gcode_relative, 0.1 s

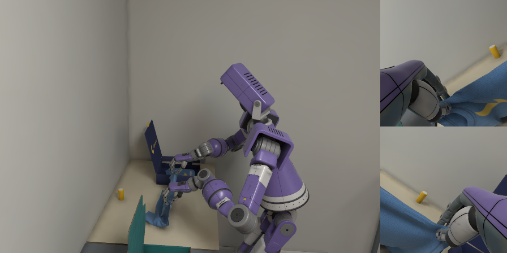R 472 -152 154, 37 2 -93, 93 5 37, 0, tips 16 41 123, 21 57 125, 4 56 125, -12 51 122. L 455 158 155, 37 2 -93, -93 -5 -37, 2, tips 16 -41 122, 21 -58 125, 4 -58 125, -13 -54 122. Base. Camera 263 1524 1008, 7 -94 -32, -99 -9 4

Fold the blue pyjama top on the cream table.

T1 G91 G1 X-7.3 Y-0.7 Z-6.7 A0.0 B0.0 C0.0 S0.0
T2 G91 G1 X-6.9 Y-0.5 Z-6.7 A0.0 B0.0 C0.0 S0.0
